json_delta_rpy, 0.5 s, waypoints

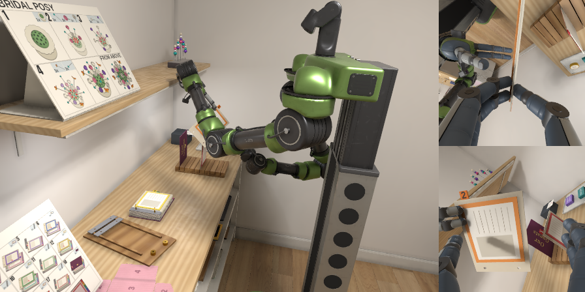R 393 -293 293, 66 -74 12, -40 -48 -78, 126, tips 0 -81 142, 12 79 143, -12 79 143. L 455 -300 392, -55 -31 -78, 58 -81 -10, 0, tips 0 8 145, 12 -8 147, -12 -8 146. Base. Camera 155 1095 760, 17 -92 -36, -98 -20 6

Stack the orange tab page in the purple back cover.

{"right": {"position": {"x": 32.4, "y": 31.2, "z": 11.4}, "rotation": {"roll": 0.0, "pitch": 2.6, "yaw": 2.0}, "index": {"index_x": 0.0, "index_y": 0.1, "index_z": -0.1}, "middle": {"middle_x": 0.0, "middle_y": 0.5, "middle_z": -0.1}}, "left": {"position": {"x": -0.7, "y": 1.0, "z": 6.1}, "rotation": {"roll": 1.5, "pitch": -0.7, "yaw": -1.6}, "thumb": {"thumb_x": 0.0, "thumb_y": -24.6, "thumb_z": -14.8}, "index": {"index_x": 0.0, "index_y": 20.8, "index_z": -10.8}, "middle": {"middle_x": 0.0, "middle_y": 20.0, "middle_z": -11.0}}, "base": {"forward": -0.1, "left": -0.1, "turn_left": 0.0}}
